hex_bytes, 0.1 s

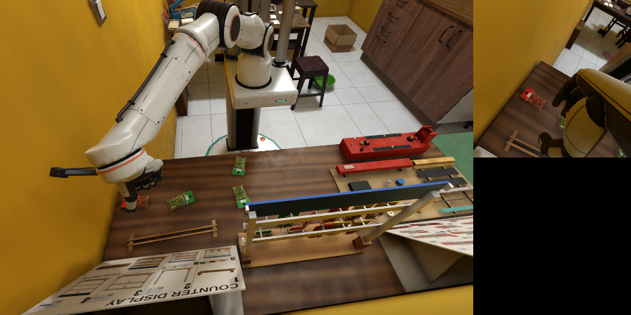R -300 576 289, -18 95 -27, -18 24 95, 39, tips 21 25 169, 21 108 170, 9 62 105, -14 57 94, -30 56 84. Base. Camera 743, 1 79 61, 100 -1 0

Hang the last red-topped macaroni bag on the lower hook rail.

85D8F18EF74586D83EB56800800800800800800800800800800800800800800800800800800
